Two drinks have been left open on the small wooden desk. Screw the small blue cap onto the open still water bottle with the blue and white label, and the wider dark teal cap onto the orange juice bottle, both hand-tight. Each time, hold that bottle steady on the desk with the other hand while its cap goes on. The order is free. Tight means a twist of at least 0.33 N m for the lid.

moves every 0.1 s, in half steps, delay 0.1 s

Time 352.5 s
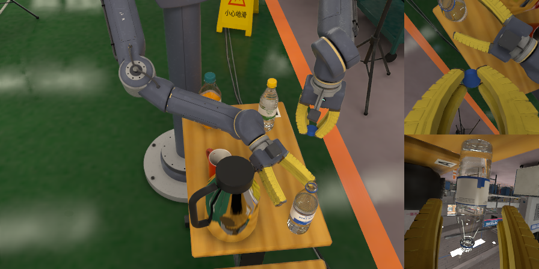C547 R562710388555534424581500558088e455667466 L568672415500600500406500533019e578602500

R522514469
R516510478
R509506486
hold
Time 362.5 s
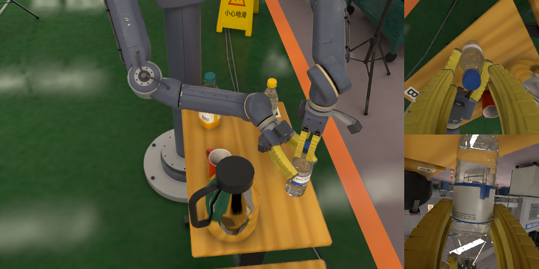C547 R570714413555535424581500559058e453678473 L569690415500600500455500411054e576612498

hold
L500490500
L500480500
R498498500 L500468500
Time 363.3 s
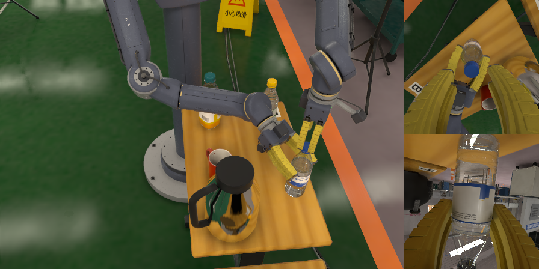C547 R569713412555535424581500558058e453677472 L569676414500600500455500411054e577604499

R499488484 L500454502
R498488472 L500468500
R496490462e505478485 L502480500
R496494452e509474484 L500490500
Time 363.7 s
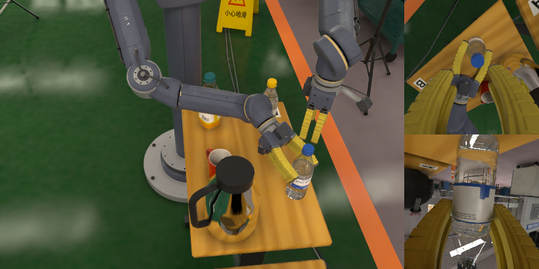C547 R569711407555535424581500558058e454674470 L569670414500600500455500411054e577600500

R495496446e511474485 L500496500
R494498442e514474487
R491498439
R492498440
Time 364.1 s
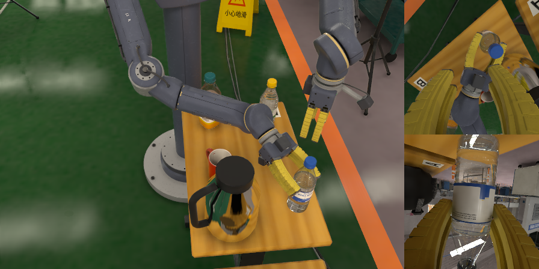C547 R568711394555534424581500558058e457669468 L569670414500600500455500411054e576599500

R493500446
R495502456
R495506466
R495508475
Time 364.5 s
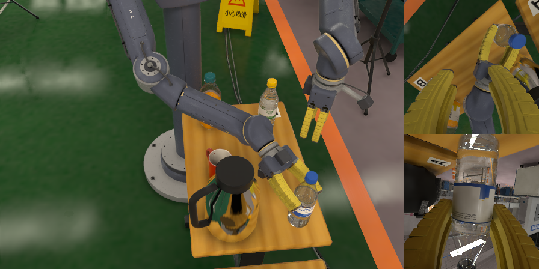C547 R566712384555535424581500559058e461666467 L569670414500600500455500411054e576599500

R498506482
R500506492
R500504498
R498504500
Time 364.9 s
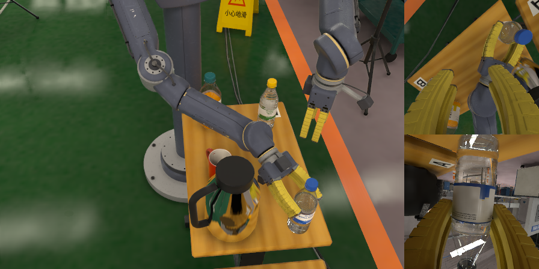C547 R566713382555535424581500559058e463666468 L569670414500600500455500411054e576599500

hold
hold
R500502500500500500529
hold
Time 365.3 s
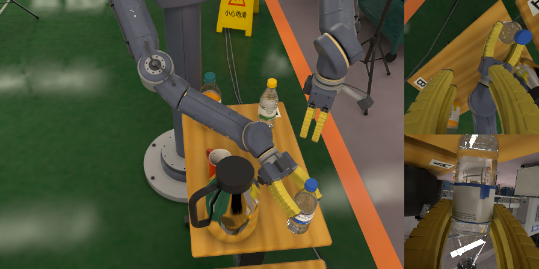C547 R566713382555535424581500558058e463666468 L569670414500600500455500411054e576599500

hold
hold
hold
hold
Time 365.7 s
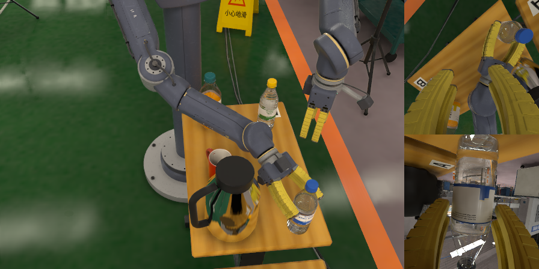C547 R566714382555535424581500559087e463666468 L569670414500600500455500411054e576599500

hold
hold
hold
hold
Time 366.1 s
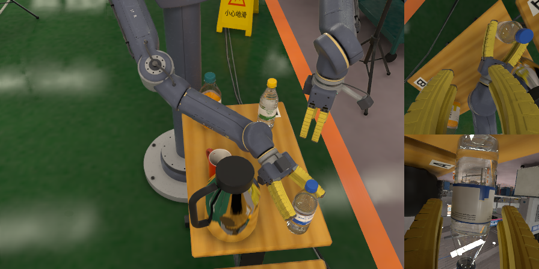C547 R566714382555535424581500559087e463666469 L569670414500600500455500411054e576599500

R497498505
R492496512
R486492519e465502487
R481488528502502500500
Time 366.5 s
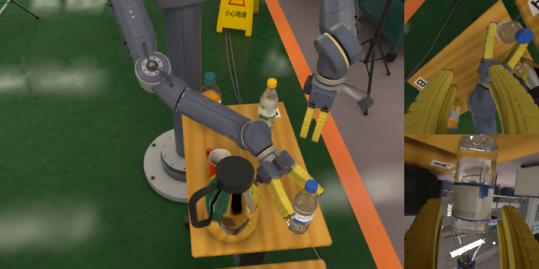C547 R564712385555535424581500558087e459667467 L569670414500600500455500411054e576599500

R477482537
R475480544502500498500
R471480545
R470480543e447508493
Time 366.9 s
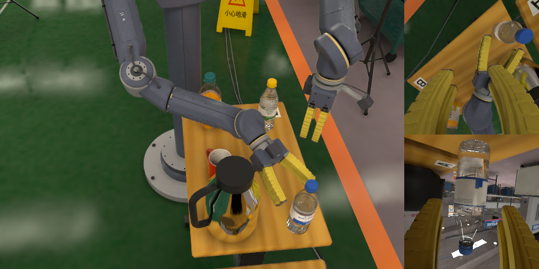C547 R558708394554535424582499558087e447670465 L569670414500600500455500411054e576599500

R475482536
R479488527
R483492518
R488496511498500502500
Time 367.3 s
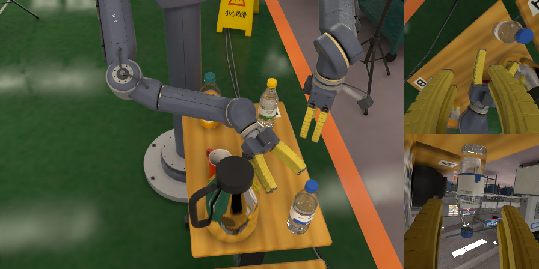C547 R554706399555535424582499558087e439671464 L569670414500600500455500411054e576599500

R493498504
hold
hold
hold
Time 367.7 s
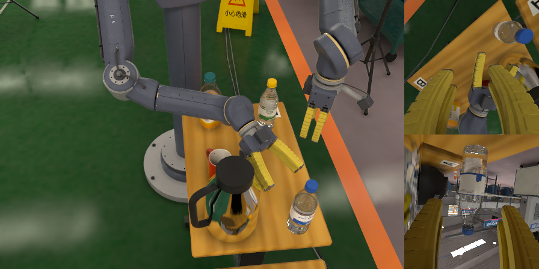C547 R553706400554535424582500558087e438671464 L569670414500600500455500411054e576599500

hold
hold
hold
hold
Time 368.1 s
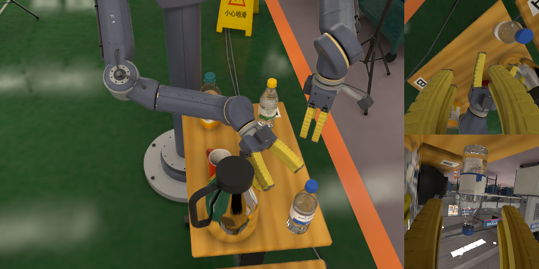C547 R553706400554535424582500558087e438671464 L569670414500600500455500411054e576599500

hold
hold
hold
hold
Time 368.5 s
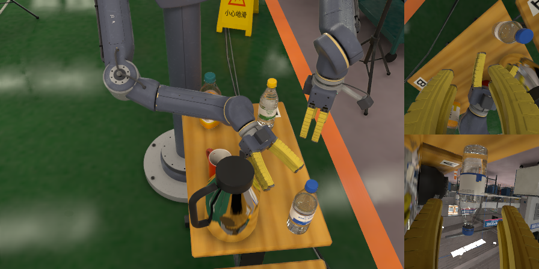C547 R553705400554535424582500558087e438671464 L569670414500600500455500411054e576599500

done
